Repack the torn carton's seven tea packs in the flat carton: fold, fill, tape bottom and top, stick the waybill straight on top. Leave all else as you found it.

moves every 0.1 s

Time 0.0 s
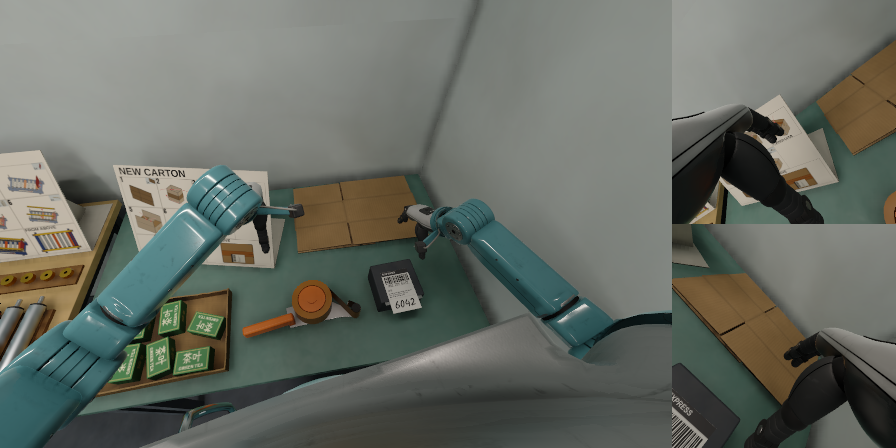C555 R551651347500600500473500596096t515488623i521606624m504606625e595600261 L461614332500600500527500404096t515512623i521394624m504394625e418592261 E483554

hold
R491493501502500501500t500506501i500494501m500494500 L487492494501497494500t500494501i500506501m500506500
R477482503505500502500t500511501i500489501m500488500 L468480484502492484500t500489501i500511501m500512500
R467474504507500502500t500511501i500488501m500488500 L454472476503489477500t500489501i500512501m500512500
R465472504507500502500t500512500i500488500m500488500 L450470474504489475500t500488500i500512500m500512500
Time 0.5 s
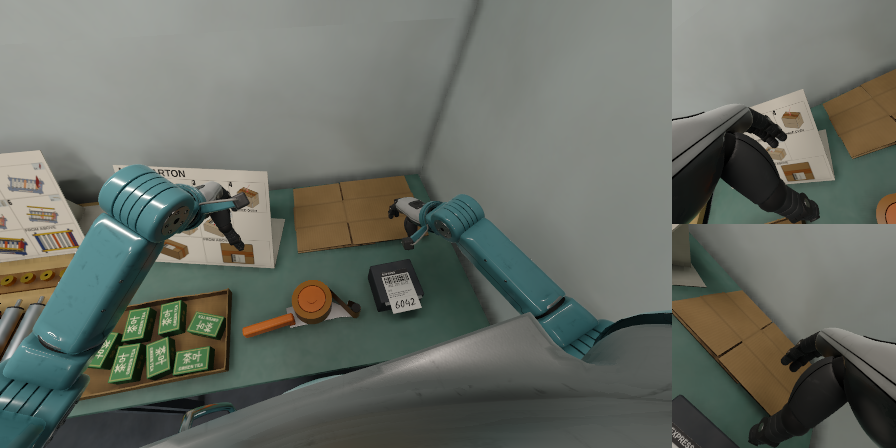C555 R541643348498600507473492596080t515499624i521594626m504595625e592603262 L448605325524597505538495408081t515501624i521406626m504405625e409595253 E483554

R467473504507500502500t500512500i500489500m500488500 L452470475503489476500t500488500i500511500m500512500
R467474505508500502500t500508500i500496500m500498500 L453470476503489476500t500488500i500511500m500512500
R466474505508500502500t500502500m500499500 L453471475503488476500t500488500i500511500m500512500
R465473504507500502500t500502500i500499500m500499500 L452472474503488475500t500496500i500502500m500501500
R466472505507500502500t500511500i500492500m500494500 L452472475503489475500t500487499i500507499m500503499
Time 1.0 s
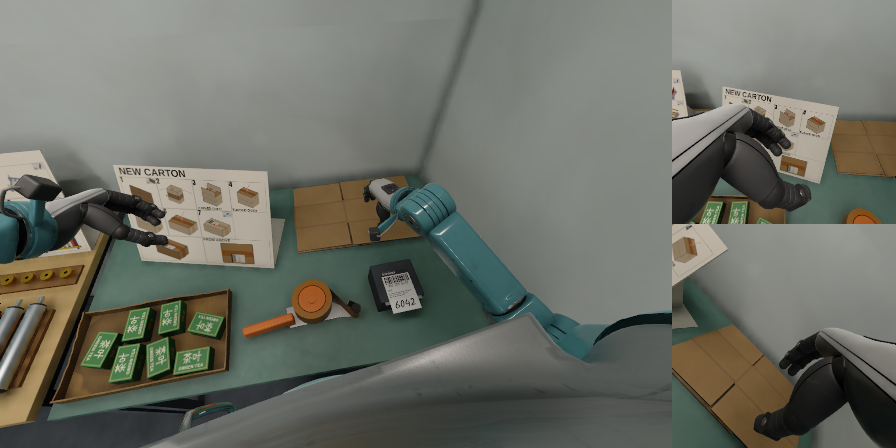C555 R524630351494598520473479594065t515508624i521587626m504588625e580607265 L427590313559579517550481416051t515486624i521420626m504420625e395596231 E483554

R467474505508500502500t500502500i500499500m500498500 L453471475503489476500t500498500i500503500m500503500
R466474505508500503500t500505500i500497500m500498500 L454471475503488476500t500498500i500503500m500502500
R466473504507500503500t500496500i500502500 L454472475503488476500t501490498i500509499m500506499
R475480503506500502500 L466480481503492482500t500501500i500499500m500501500
R488491501 L484491492i500498500m500501500
